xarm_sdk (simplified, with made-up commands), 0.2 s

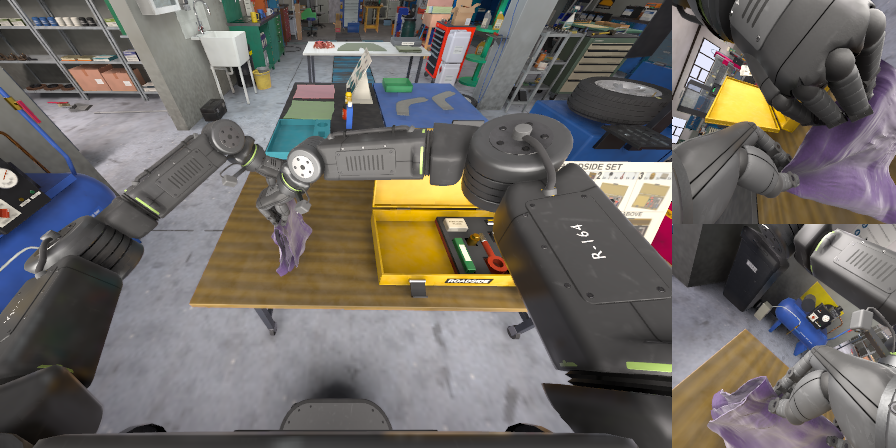R 504 144 1022, 7 -1 -100, 9 100 0, 0, tips 13 27 105, 18 39 104, 2 40 106, -11 38 102, -23 40 92. L 617 143 1021, 24 1 -97, -6 100 0, 1, tips 13 -28 105, 19 -41 105, 5 -42 107, -11 -38 102, -24 -40 92. Base. Head 0 48. Camera 135 4 1421, 67 0 -74, 0 -100 0
right.set_servo_cartesian([504.2, 144.3, 1021.9, -180.0, 3.9, 175.0])
right.set_gripper_position(4)
right.move_thumb(12.6, 26.6, 104.7)
right.move_index(18.5, 39.0, 104.5)
right.move_middle(1.7, 40.0, 105.9)
right.move_ring(-11.0, 38.5, 102.4)
right.move_little(-22.8, 40.0, 91.8)
left.set_servo_cartesian([616.5, 143.1, 1021.4, 180.0, 13.7, -176.5])
left.set_gripper_position(7)
left.move_thumb(13.2, -28.5, 105.1)
left.move_index(18.9, -41.3, 105.3)
left.move_middle(4.6, -42.1, 106.5)
left.move_ring(-10.8, -38.1, 102.5)
left.move_little(-23.5, -40.0, 91.9)
base.move(0.0, 0.0, 0.0)
head.move(-0.1, 47.6)

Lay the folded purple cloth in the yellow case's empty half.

right.set_servo_cartesian([503.4, 143.9, 1022.5, -180.0, 4.0, 175.0])
right.set_gripper_position(0)
right.move_thumb(14.5, 47.2, 97.5)
right.move_index(16.1, 29.6, 100.2)
right.move_middle(4.0, 33.8, 102.2)
right.move_ring(-10.9, 38.3, 102.3)
right.move_little(-22.7, 40.3, 91.8)
left.set_servo_cartesian([615.8, 142.8, 1022.0, 179.9, 13.8, -176.5])
left.set_gripper_position(1)
left.move_thumb(14.4, -50.9, 96.2)
left.move_index(16.7, -30.5, 100.3)
left.move_middle(4.3, -33.9, 102.3)
left.move_ring(-10.8, -38.9, 102.5)
left.move_little(-23.3, -40.2, 91.9)
base.move(5.1, -56.2, -0.2)
